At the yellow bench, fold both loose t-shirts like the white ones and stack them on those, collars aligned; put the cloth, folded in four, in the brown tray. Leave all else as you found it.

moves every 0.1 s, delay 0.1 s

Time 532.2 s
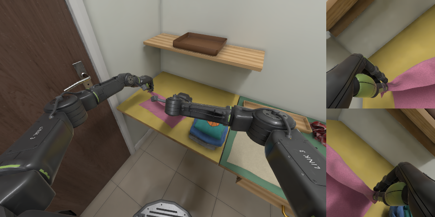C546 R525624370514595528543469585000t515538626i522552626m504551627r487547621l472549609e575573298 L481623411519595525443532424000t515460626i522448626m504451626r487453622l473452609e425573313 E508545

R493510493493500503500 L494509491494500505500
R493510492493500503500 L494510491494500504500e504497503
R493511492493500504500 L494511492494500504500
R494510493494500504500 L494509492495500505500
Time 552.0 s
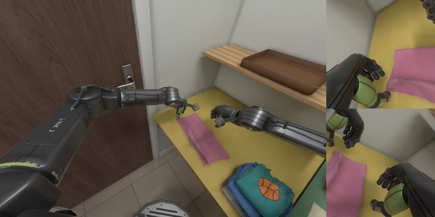C546 R567624345497599516487483598035t515522624i521572625m504572625r488572622l473574609e625569258 L525630364500600500453500412035t515478625i521428626m504428625r487428621l473426609e442567318 E508545

R500505508498493504500t500499500 L501503499500485500500
R499504508498493504500 L501503499500485500500
R499503508499494504500 L500503499500485500500
R499504508499494504500 L500503499500485500500
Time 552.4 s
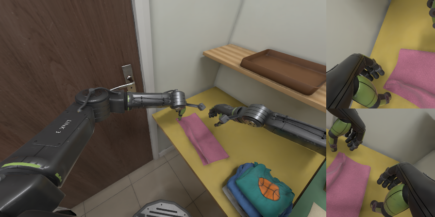C546 R566626348489599513478485596038t515520624i521574625m504573625r488574622l472576609e624569260 L526632364500600500474500403040t515481625i521426626m504425625r487425621l473423609e447569318 E508545

R500504508499493503500 L500503499500485500500
R500504508499493503500 L501503499500485500500e517500499
R499504508498493504500 L501503499500485500500
R499504508498493504500 L501503498500485500500
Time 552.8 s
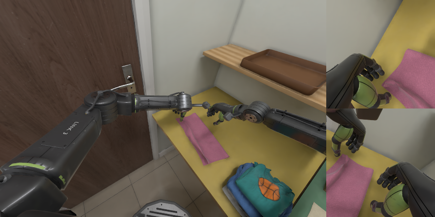C546 R566628352482598510469485594038t515520624i521574625m504574625r488574622l472576609e623568262 L526634364500600500497500400041t515481625i521426626m504425625r487425621l473423609e453570317 E508545

R499503508499494504500e494502509 L500503498500485500500
R499504508499494504500e493503510 L500503499501485500500
R499503508499494503500 L501502499501486500500
R498501504500496502500 L500501499500492500500
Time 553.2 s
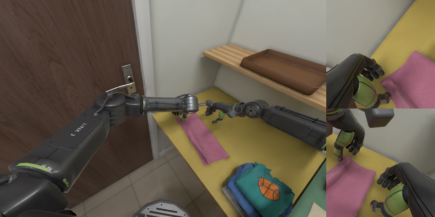C546 R566631356475597505461485591038t515520624i521574625m504574625r488574622l472576609e620569266 L527636364500600500521500402041t515481625i521426626m504425625r487425621l473423609e460572316 E508545

hold
hold
R499498499
hold
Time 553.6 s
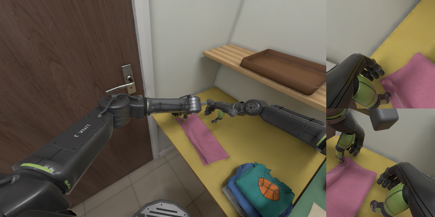C546 R566631357473596504458485589038t515520624i521574625m504574625r488574622l472576609e619571267 L527636364500600500528500404041t515481625i521426626m504425625r487425621l473423609e462573315 E508545

hold
R498499499 L499500500
R497499500 L498500500
R497498500
R498498499
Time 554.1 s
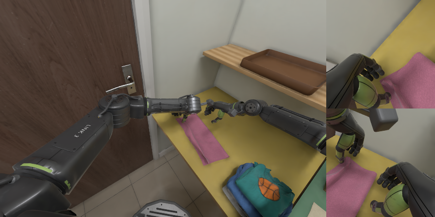C546 R566631358473596504458485589038t515520624i521574625m504574625r488574622l472576609e619571267 L527637364500600500528500404041t515481625i521426626m504425625r487425621l473423609e462573315 E508545

hold
hold
L499503499
L499507499
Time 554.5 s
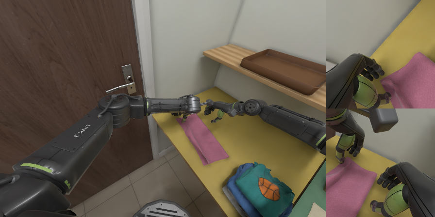C546 R565631358473596504458485589038t515520624i521574625m504574625r488574622l472576609e619571267 L527637364500600500528500404041t515481625i521426626m504425625r487425621l473423609e462573315 E508545

L499509499
L499508499
L499506499
L499504499
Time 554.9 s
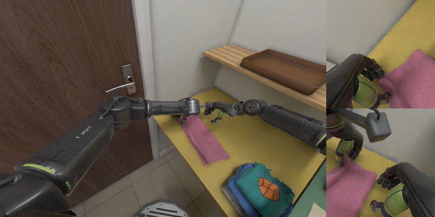C546 R565631358473596504458485589038t515520624i521574625m504574625r488574622l472576609e619571267 L527641364500600500528500404041t515481625i521426626m504425625r487425621l473423609e462575314 E508545

L498502499
L498502499
L499502500
L499502499
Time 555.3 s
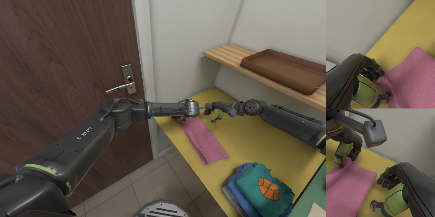C546 R565631358473596504458485589038t515520624i521574625m504574625r488574622l472576609e619571267 L527642364500600500528500404041t515481625i521426626m504425625r487425621l473423609e462576314 E508545

L499502499
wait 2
L499502498499500500500t500494500i500506500m500505500r500505500l500505500
L500502497
L500502496499500500500t500494500
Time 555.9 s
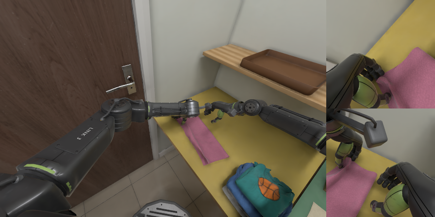C546 R565631358473596504458485589038t515520624i521574625m504574625r488574622l472576609e619571268 L527643364500600500528500404040t515481625i521426626m504426625r487425621l473424609e463576314 E508545

L500502495t500495500i500507500m500505500r500504500l500505500
L500502495t500495500i500507500r500504500l500505500
L500502495t500495500i500507499m500505500r500504500l500505500
L500503495t500495500i500508499m500505500r500504500l500505500
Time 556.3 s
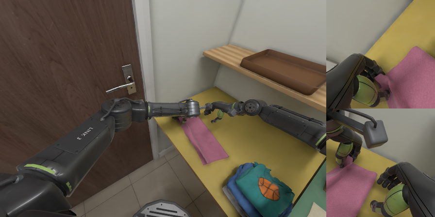C546 R565631358473596504458485589038t515520624i521574625m504574625r488574622l472576609e619571268 L527642363501600499528499404027t515474625i521432626m504432625r487432621l472430609e463576314 E508545

L499502495t500495499i500507499m500505500r500504500l500505500
L499502495t501496500m500505500r500504500l500505500
L499502496t500497500i500504500m500505500r500504500l500505500
L499502496t500497500i500504500m500504500r500504500l500505500
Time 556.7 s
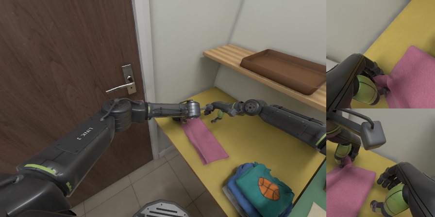C546 R565631358473596504458485589038t515520624i521574625m504574625r488574622l472576609e619571268 L528643362501600499528499404014t515468624i521440625m504438625r487436621l472437609e463577314 E508545

L499502496t500497500i500504500m500505500r500504500l500505500
L500502496t500496500i500505500m500505500r500504500l500506500
L500502496i500505500m500505500r500504500l500506500
L500502495t500497500i500505500m500505500r500505500l500506500
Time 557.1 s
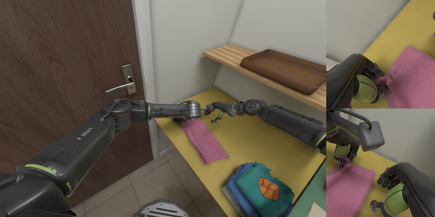C546 R565631358473596504458485589038t515520624i521574625m504574625r488574622l472576609e619571268 L528643361500600499528499404005t515464624i521444625m504444625r487441621l472443609e463577314 E508545

Lt500496500i500506499m500505500r500505500l501506500
L499502497t500496500i500506499m500505500r500505500
L499502497t500495500i499506499m500506500r500505500
Lt500495499i499504499m501502499r500506500
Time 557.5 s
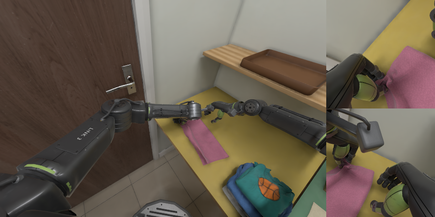C546 R565631358473596504458485589038t515520624i521574625m504574625r488574622l472576609e619571268 L528642360500600499528499404000t515463625i522447626m504448626r487447621l472450610e463577314 E508545

Lt501487496i498509497m501505498
Lt502480493i498513496m501506497
Lt502478492i499513495m500507497
hold
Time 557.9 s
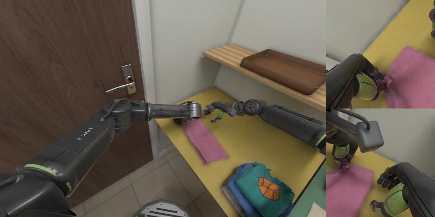C546 R565631358473596504458484589038t515520624i521574625m504574625r488574622l472576609e619571268 L528642360501600499528499404000t515463625i520448626m504450626r487453622l473451609e463577314 E508545

Lt502479492
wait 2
R495500503499500498500 L497500499502501494500
R491502506499500496500 L495498499503503488500
R489502507500500496500 L495496499504504485500e468501504
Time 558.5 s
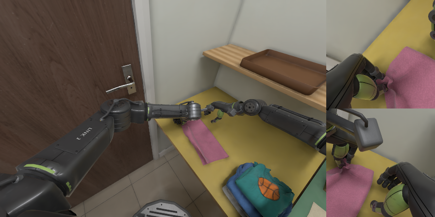C546 R565632358474597504458485589038t515520624i521574625m504574625r488574622l472576609e618571269 L528642360504600500527499404000t515462625i523448626m503450626r487453621l473451609e460577315 E508545

R490502507500499496500 L495494498504503485500
R491501507500500496500 L496492498504503485500
R490502507499500495500 L497493499504504485500
R487504509499500494500 L497496499503504487500
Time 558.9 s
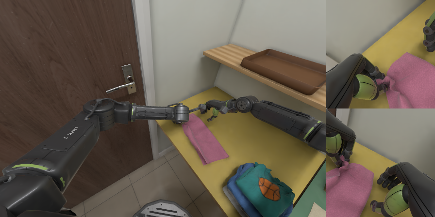C546 R561633362480598503456489589038t515520624i521574625m504574625r488574622l472576609e615570273 L528640360526596505522499402000t515462625i523448626m503451626r487453621l473451609e447578315 E508545

R483505512500500493500 L497498499502504489500
R482506514499499492500 L497499499502504489500
R482505514499499492500 L497499499502503489500
R482505513500500492500e476496521 L497499499502503489500e484505495
